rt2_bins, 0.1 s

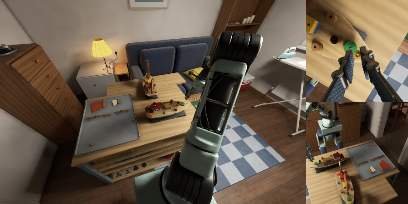R 509 -312 991, 20 20 -96, 70 -71 0, 16. Base. Head -16 45. Camera -2 113 1533, 68 -19 -71, -27 -96 0

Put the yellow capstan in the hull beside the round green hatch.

0 127 125 121 128 128 128 255 128 128 128 128 128
